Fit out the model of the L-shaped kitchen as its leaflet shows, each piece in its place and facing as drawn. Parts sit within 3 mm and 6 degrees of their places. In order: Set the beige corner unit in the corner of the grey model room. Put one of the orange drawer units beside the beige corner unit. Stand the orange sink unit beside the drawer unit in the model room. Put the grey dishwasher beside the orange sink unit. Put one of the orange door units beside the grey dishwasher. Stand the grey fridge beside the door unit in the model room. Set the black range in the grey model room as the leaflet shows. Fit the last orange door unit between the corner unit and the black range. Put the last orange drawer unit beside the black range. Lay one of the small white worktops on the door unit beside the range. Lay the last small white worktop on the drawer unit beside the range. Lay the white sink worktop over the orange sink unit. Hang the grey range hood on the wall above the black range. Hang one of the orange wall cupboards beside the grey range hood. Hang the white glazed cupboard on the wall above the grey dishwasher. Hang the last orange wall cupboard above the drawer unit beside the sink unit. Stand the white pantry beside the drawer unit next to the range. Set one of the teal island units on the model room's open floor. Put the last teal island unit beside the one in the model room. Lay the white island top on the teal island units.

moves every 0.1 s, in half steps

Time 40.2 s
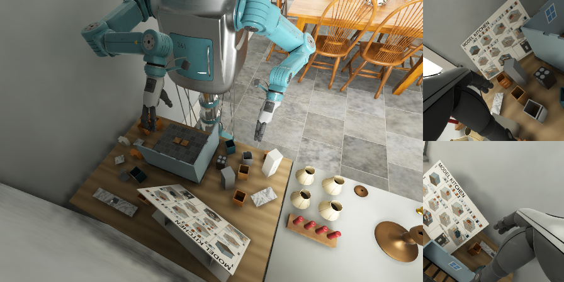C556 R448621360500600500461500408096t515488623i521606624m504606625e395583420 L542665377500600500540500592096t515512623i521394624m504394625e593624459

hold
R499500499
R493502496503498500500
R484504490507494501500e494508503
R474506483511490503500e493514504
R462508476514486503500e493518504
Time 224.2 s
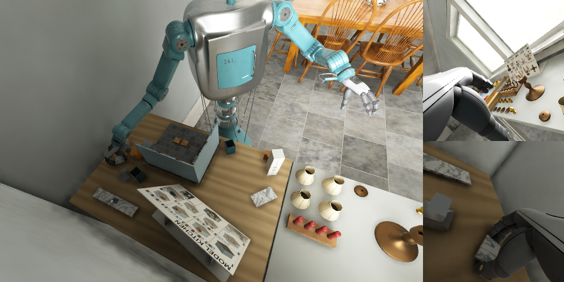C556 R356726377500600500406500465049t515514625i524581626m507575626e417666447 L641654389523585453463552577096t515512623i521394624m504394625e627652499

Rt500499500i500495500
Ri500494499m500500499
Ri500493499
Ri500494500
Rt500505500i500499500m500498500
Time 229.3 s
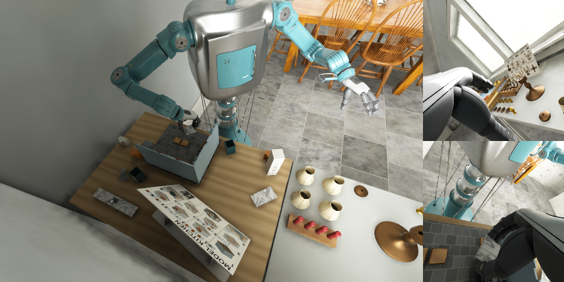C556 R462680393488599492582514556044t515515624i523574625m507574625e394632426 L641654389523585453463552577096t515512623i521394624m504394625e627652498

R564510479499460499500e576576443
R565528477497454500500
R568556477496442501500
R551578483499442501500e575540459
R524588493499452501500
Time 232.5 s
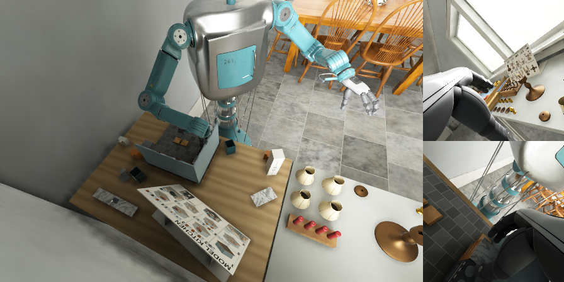C556 R478699386493599485535517592054t516510624i524579625m506579625e420650410 L641654389523585453463552577096t515512623i521394624m504394625e627652498

R460428475503544497500
R452424469503554497500
R449428469504558499500
R450432468503558497500
R450434468503558497500
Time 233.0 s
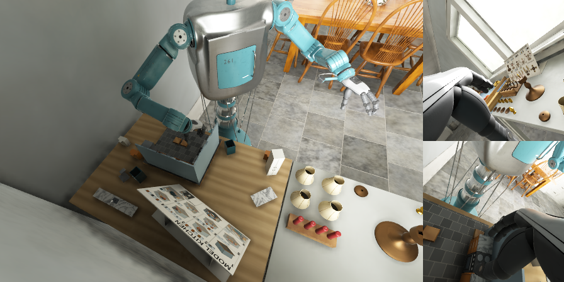C556 R466680379489599492574514566054t516512624i524581625m506581625e405636412 L641654389523585453463552577096t515512623i521394624m504394625e627652499

R449434466503558497500
R446430466501558499500e455448528
R445428465500556497500
R446432466500550497500
R466456477501530499500
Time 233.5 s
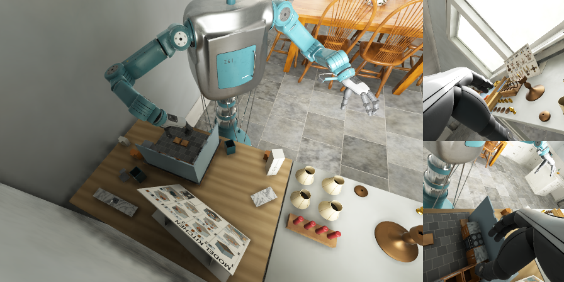C556 R452661370489599499597511520054t516512624i524581625m506581625e393621419 L641654389523585453463552577096t515512623i521394624m504394625e627652499

hold
hold
hold
hold
hold
B500496500
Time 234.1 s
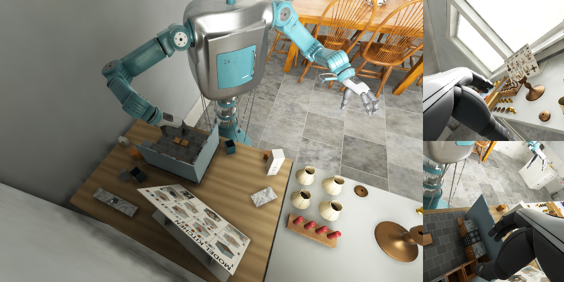C556 R450659369490599500598510516054t516512624i524581625m506581625e393619420 L641654389523585453463552577096t515512623i521394624m504394625e627652499

B500484501
B501468501
B501456502
B500452502
B500457502
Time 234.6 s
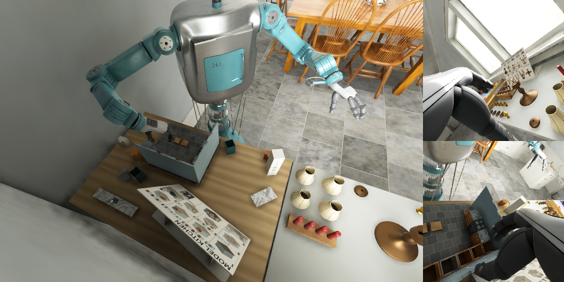C556 R434660362490599500598510516054t516512624i524581625m506581625e376619413 L624654383523585453463552577096t515512623i521394624m504394625e610652493

B500469501
B500486501
hold
hold
hold
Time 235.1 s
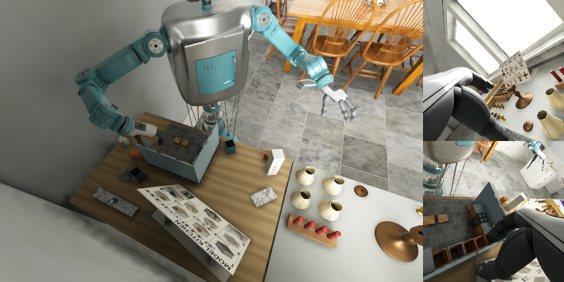C556 R427659360490599499598510517054t516512624i524581625m506581625e369619409 L618655381523585453462552576096t515512623i521394624m504394625e603652490

hold
hold
hold
hold
hold
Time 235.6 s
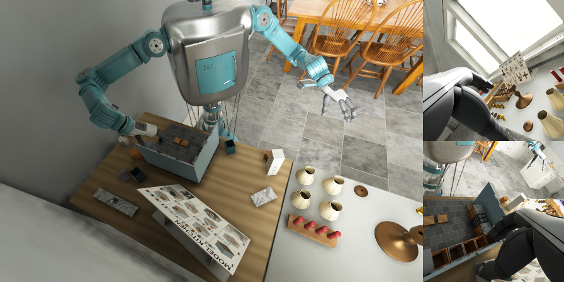C556 R427659360490599499598510517054t516512624i524581625m506581625e369619409 L617654381523585453462552577096t515512623i521394624m504394625e603652490

hold
R482498484501510499500
R463500469506524497500
R445510451513538496500
R433522439521550493500
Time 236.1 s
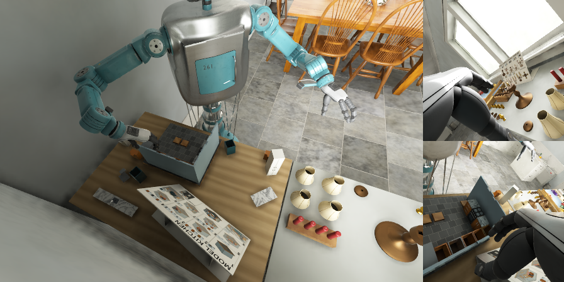C556 R420660354492600506600508501054t516512624i524581625m506581625e368619410 L617654381523585453462552576096t515512623i521394624m504394625e603652490

R432526438528556494500
R433528442533556496500
R436528445534556500500
R438532446533556504500
R439534451530556510500
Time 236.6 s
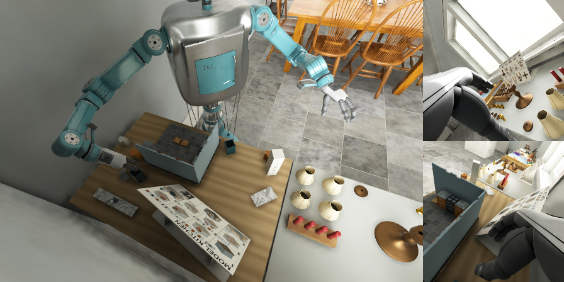C556 R403667340506594535588511454054t516512624i524581625m506581625e376625401 L617654381523585453462552577096t515512623i521394624m504394625e603652490

R438536455525558514500
R433538459516560518500
R433542462507560524500
R435544469497560528500
R436546476489558528500
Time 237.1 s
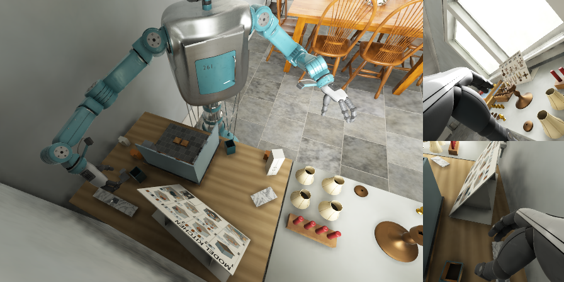C556 R386678330513590541548531418054t516512624i524581625m506581625e379625398 L617654381523585453462552577096t515512623i521394624m504394625e603652490

R439548482480556528500
R442550485475556528500
R449556486469554526500
R458562489468552521500e468478544
R470574496469552520500e482494530
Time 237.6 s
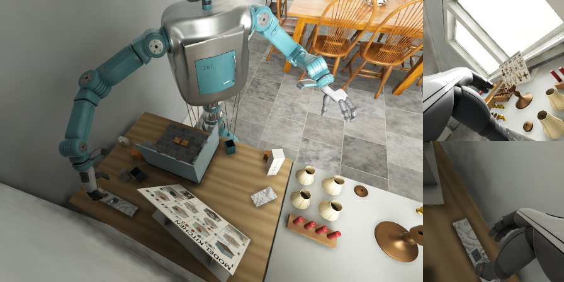C556 R372691325506598518500518402054t516512624i524581625m506581625e369623411 L617654381523585453462552577096t515512623i521394624m504394625e603652490

R484584499470552516500
R497588500477544509500
R503586500484536504500
R503558500492522503500
hold
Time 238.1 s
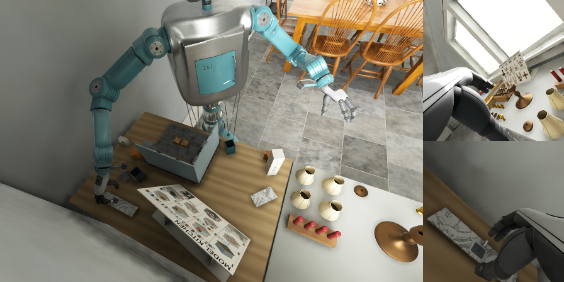C556 R368713324500600498459498409054t516512624i524581625m506581625e373636414 L617654381523585453462552577096t515512623i521394624m504394625e603652490

hold
hold
Rt500507500i498507500m498506500
Rt498510500m498507501
Rt499510500i497506500m498507501
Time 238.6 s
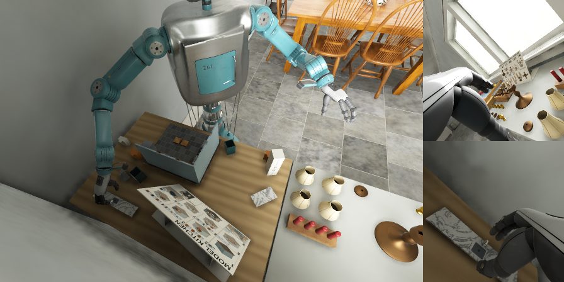C556 R368714324499600497459497409053t515519624i522587625m505587626e373636414 L617654381523585453462552577096t515512623i521394624m504394625e603652490

Rt500509500i498504500m499507500
Rt501509500m500507500
Ri500503500m500507500
Rm500507500
Ri500502500m500508499
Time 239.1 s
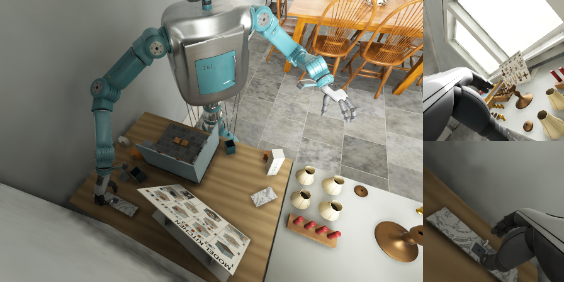C556 R368714324499600497459497409051t515529624i521591625m504598626e373636414 L617654381523585453462552577096t515512623i521394624m504394625e603652490

Ri500502500
hold
hold
R499522499i500501500
R500544497
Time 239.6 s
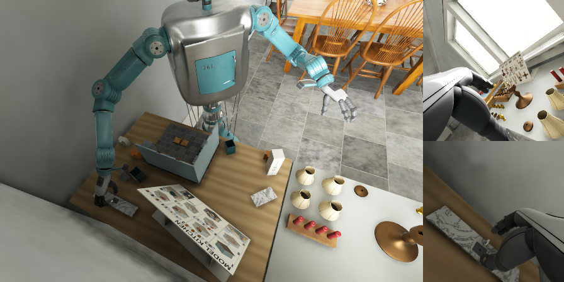C556 R368717324499600497459497409054t515529624i521593626m504602625e374637414 L617654381523585453462552577096t515512623i521394624m504394625e603652490

R503550500
R501542499i500501500
R500534500
R500526500
R500514500
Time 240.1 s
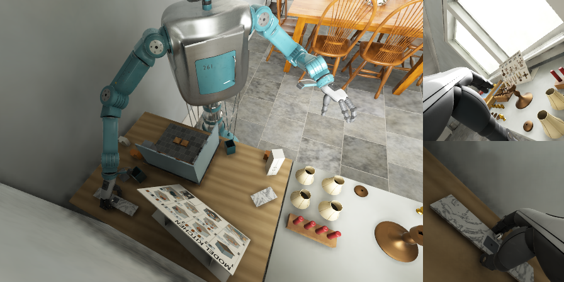C556 R368726324499600497459497409054t515529624i521594625m504602625e380644412 L617654381523585453462552577096t515512623i521394624m504394625e603652490

R501506501
hold
Rt499498500i500501500
Rt499496500
Rt500496500
Rt500508498
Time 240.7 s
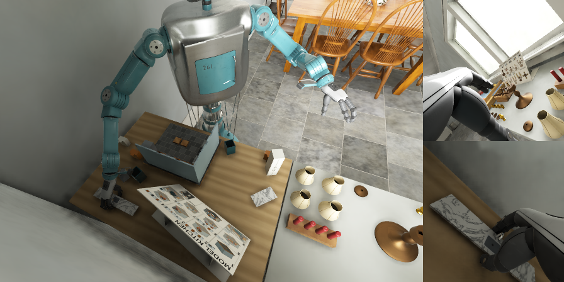C556 R368726324499600497459497409056t515528624i521595625m504602625e380644412 L617654381523585453462552577096t515512623i521394624m504394625e603652490

Rt498508499
Rt497507499
Rt498503500
Rt500503500i500499501
Rt501504500i499497501
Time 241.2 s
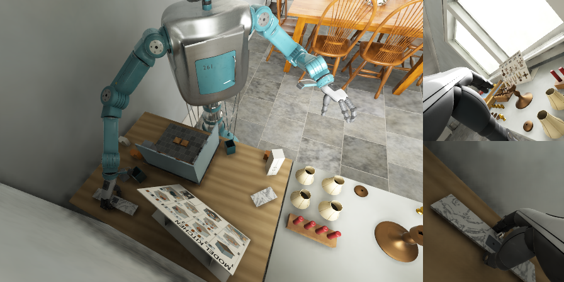C556 R368726324499600497459497409050t513535623i521596625m504602625e380645412 L617654381523585453462552577096t515512623i521394624m504394625e603652490

Rt502504500i499497501
Rt503503499i499499500
Rt504503499i500500501
Ri500501500
hold
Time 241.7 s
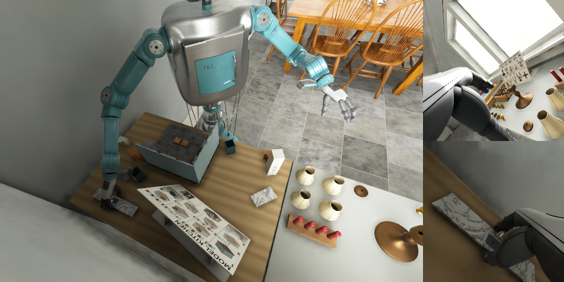C556 R368726324499600497459497409049t516536623i521598626m504602625e380645412 L617654381523585453462552577096t515512623i521394624m504394625e603652490

hold
Rt499509497i501502499
Rt498509497i501503499
Rt497508498i502503499
Ri501500500
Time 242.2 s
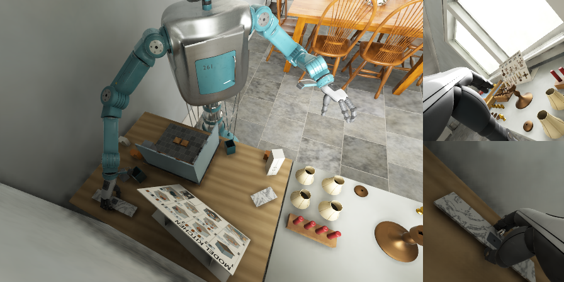C556 R368726324499600497459497409047t514542622i522603624m504603625e380645412 L617654381523585453462552577096t515512623i521394624m504394625e603652490

Ri500497501m500499501
Rt501504499i499498501m500497502
Rt503503499i498498501
hold
hold
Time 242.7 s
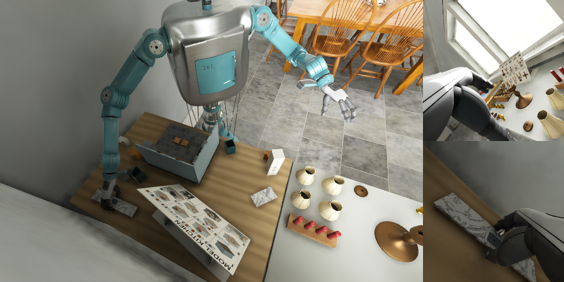C556 R368726324499600497459497409047t515542622i521603625m504603626e380645412 L617654381523585453462552577096t515512623i521394624m504394625e603652490

hold
R499472499
R499440499503500500500
R500406497513500499500
R503388500524500496500
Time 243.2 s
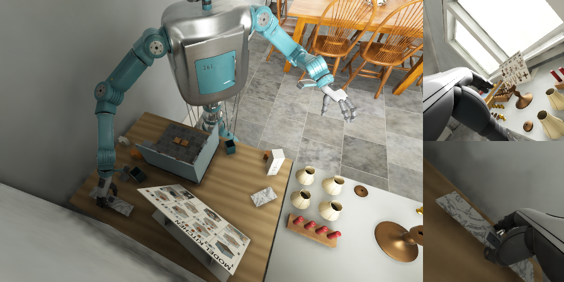C556 R368715324499600501459501409046t516542622i521603625m504603626e374637413 L617654381523585453462552577096t515512623i521394624m504394625e603652490

R516380507535500490500
R531386523544500487500
R554400542545498489500
R569414558537498491500
R581428569520498497500
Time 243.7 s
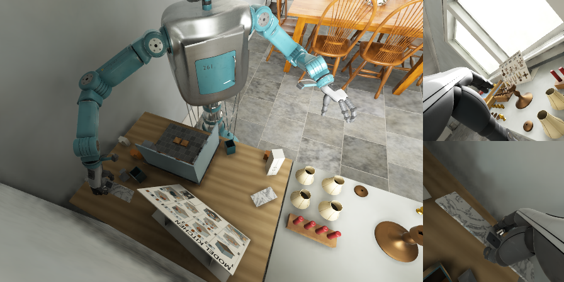C556 R379687333507594534460534415046t516542622i520603625m504603626e370622409 L617654381523585453462552577096t515512623i521394624m504394625e603652490

R586436575501498504500
R594440576483498511500
R602442570470498516500e487376516
R610442553462498516500e499458501
R609438524458500514500e504574493
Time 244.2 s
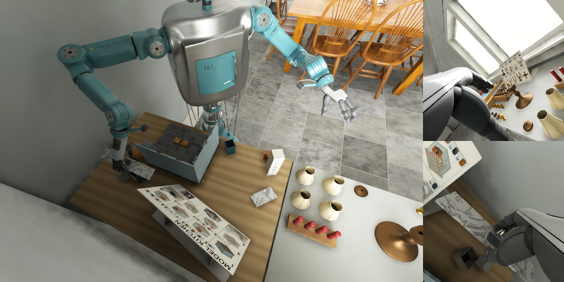C556 R404671350495598517459514410046t516542622i520603625m504603626e365599413 L617655381523585453462552577096t515512623i521394624m504394625e603652490

R592438487466500511500e527652473
R578446459477500509500e558652448
R556462460489500506500e558592448
R530482482
R507496496
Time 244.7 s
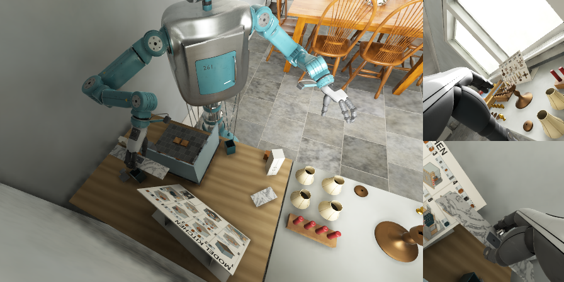C556 R421659344488599498459493409046t516542622i520603625m504603626e374626404 L617655381523585453462552577096t515512623i521394624m504394625e603652490

hold
hold
hold
B499501500
B492508500
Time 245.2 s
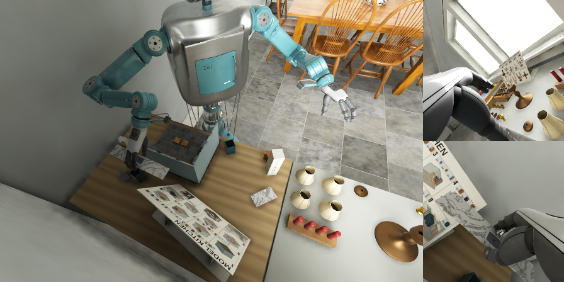C556 R421659344488599499459494409046t516542622i520603625m504603626e374626404 L617654381523585453462552577096t515512623i521394624m504394625e603652490

B482519500
B475527500
B473528500
B478523500
B489511500
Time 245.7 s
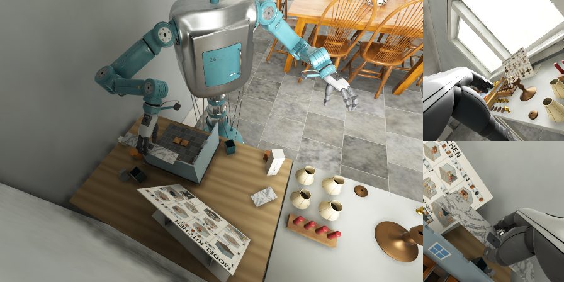C556 R429659360488599498459493409046t516542622i520603625m504603626e382626420 L625654397523585453462552576096t515512623i521394624m504394625e610652506

R497504494500500500500
hold
hold
hold
hold
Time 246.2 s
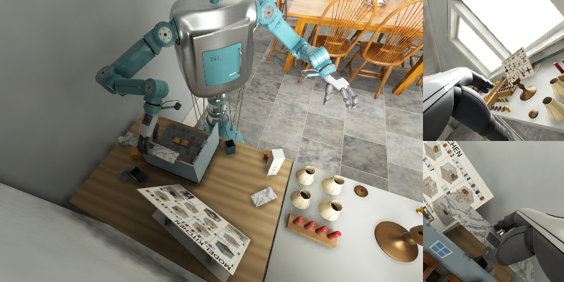C556 R429659360488599498459493409046t516542622i520603625m504603626e382626420 L625654397523585453462552576096t515512623i521394624m504394625e611652507

hold
R511502525500500503500
R526504554500500506500
R531520559500500508500
R528538551500500508500
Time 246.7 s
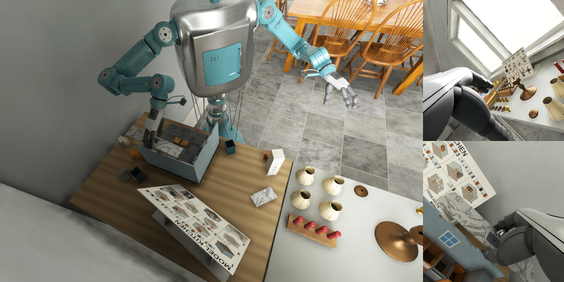C556 R433661369484599498459491409046t516542622i520603625m504603626e384629420 L625654397523585453462552576096t515512623i521394624m504394625e611652507

R528548545501500510500e516508484
R527558541501500510500e515486473
R524568535500502511500e520482466
R526578531501500513500e532490459
R531588520501500513500e551502452
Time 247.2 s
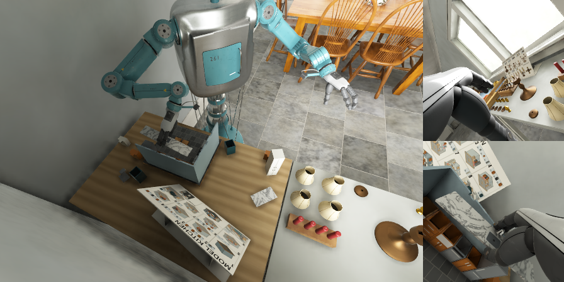C556 R440677379474597498460487409046t516542622i520603625m504603626e390629413 L625654397523585453462552576096t515512623i521394624m504394625e611652507

R538588501501500513500e562516452
R537566469503500511500e561520462
R528538452503500508500e545516474
R515516467
hold
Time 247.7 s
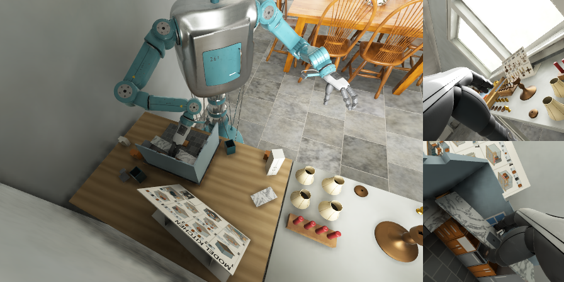C556 R447692373466594499461485409046t516542622i520603625m504603626e403633404 L625655397523585453462552577096t515512623i521394624m504394625e611652507

hold
R499500501
hold
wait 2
R499500499
hold
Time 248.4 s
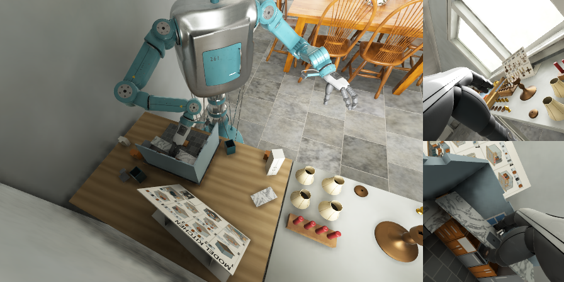C556 R447692373466594499461485409046t516542622i520603625m504603626e403633404 L625654397523585453462552577096t515512623i521394624m504394625e611652507

hold
hold
R500504500499494501500
R499508499497490500500
R500514497497494497500
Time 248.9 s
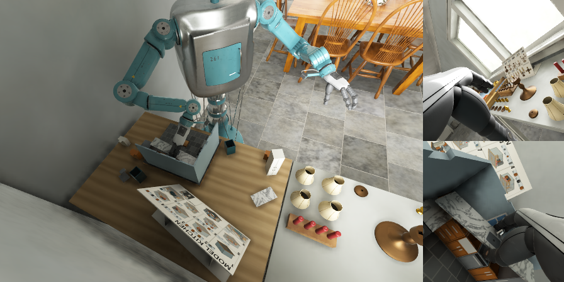C556 R447693372466594497465484408046t516542622i520603625m504603626e402633405 L625654397523585453462552577096t515512623i521394624m504394625e611652507

R499518496496498493500
R499524496493500484500
R497526497490500479500
R497524497490500479500
R496522499491500480500
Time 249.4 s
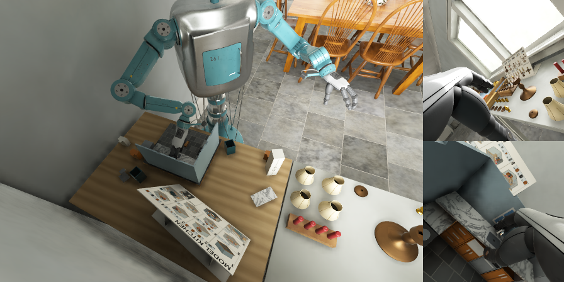C556 R447699371479597491463483409046t516542622i520603625m504603626e397633408 L625654397523585453462552577096t515512623i521394624m504394625e611652507

R499518499493500482500
R500516500493500484500
R499514501494500486500
R499512501496500487500
R499506501497500492500
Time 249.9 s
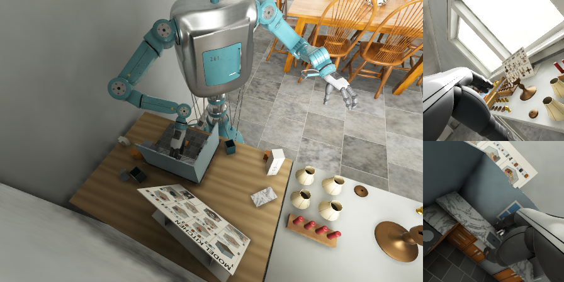C556 R447704371494599485460484410046t516542622i520603625m504603626e393633412 L625654397523585453462552577096t515512623i521394624m504394625e611652507

hold
hold
Rt501496500i501497501m500501499
Rt502498499i502496501m500502498
Rt503498499
Rt502498499m500500499
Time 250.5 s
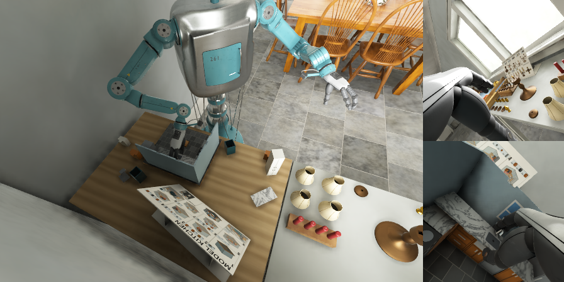C556 R447704371495599484460484410049t518539622i522601625m504604625e393633412 L625654397523585453462552577096t515512623i521394624m504394625e611652507

Rt501496499i500497500
Rt498495500i499497501m500498501
Rt496492501i498497501
Rt496495500i498499500
Rt499499500i499501499
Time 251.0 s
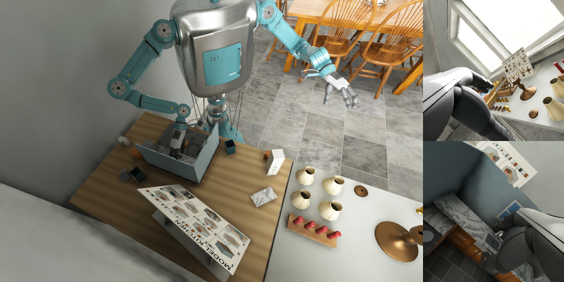C556 R447704371495599484460484410054t515531622i521597626m504602626e393633412 L625654397523585453462552577096t515512623i521394624m504394625e611652507

Ri500502499
Rt501501501
Rt500500502
R500496500
R500472500t500499501
